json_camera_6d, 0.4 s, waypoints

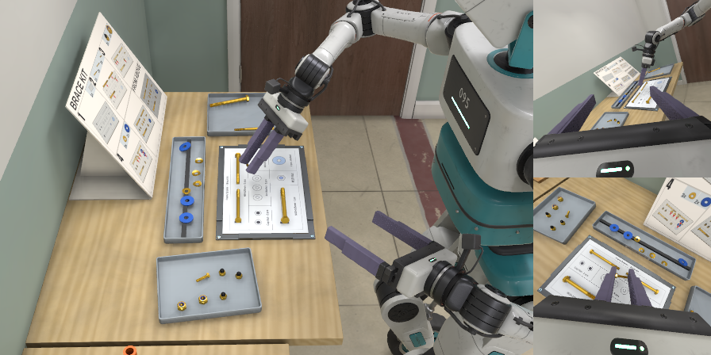R -41 -32 1460, -54 77 32, -45 -60 66, 28. L 162 88 1122, -68 -44 59, 70 -15 69, 128. Camera 1017, 2 -75 -66
{"right": {"position": [-0.041, -0.032, 1.460], "rotation": [-0.705, -0.213, -0.676, -0.454, -0.597, 0.661], "gripper": 0.028}, "left": {"position": [0.162, 0.088, 1.122], "rotation": [0.217, -0.882, -0.417, 0.704, -0.155, 0.693], "gripper": 0.128}}

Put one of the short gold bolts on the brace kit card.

{"right": {"position": [-0.033, -0.066, 1.512], "rotation": [-0.781, -0.349, -0.518, -0.192, -0.655, 0.731], "gripper": 0.000}, "left": {"position": [0.162, 0.088, 1.122], "rotation": [0.217, -0.883, -0.417, 0.703, -0.155, 0.694], "gripper": 0.128}}
